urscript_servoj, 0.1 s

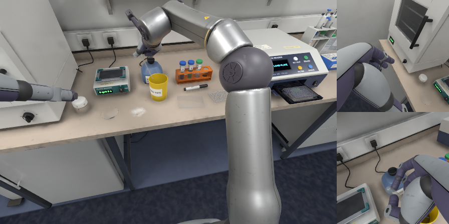R joints -11 33 60 141 -46 -92, 699 -157 223, 47 47 -74, 60 -79 -12, 0, tips 18 37 113, 24 61 114, 5 32 85, -11 28 75. L joints -83 -3 110 -55 107 164, 286 100 389, 67 -28 -68, -31 -95 9, 106, tips 17 12 136, 28 -115 137, 5 -116 138, -18 -116 134. Camera 45 -30 546, 65 -26 -72, -37 -93 0
servoj([-0.1868, 0.5699, 1.0522, 2.4568, -0.8017, -1.5971]) # right
rq_move(255) # right
set_thumb([0.018, 0.037, 0.113]) # right
set_index([0.024, 0.061, 0.114]) # right
set_middle([0.005, 0.032, 0.085]) # right
set_ring([-0.011, 0.028, 0.075]) # right
servoj([-1.4564, -0.0501, 1.9201, -0.9533, 1.8646, 2.8635]) # left
rq_move(0) # left
set_thumb([0.017, 0.012, 0.136]) # left
set_index([0.028, -0.115, 0.137]) # left
set_middle([0.005, -0.116, 0.138]) # left
set_ring([-0.018, -0.116, 0.134]) # left

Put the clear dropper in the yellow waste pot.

servoj([-0.1527, 0.5383, 1.1778, 2.4180, -0.7101, -1.5486]) # right
set_thumb([0.017, 0.038, 0.112]) # right
set_index([0.024, 0.059, 0.113]) # right
set_middle([0.005, 0.033, 0.087]) # right
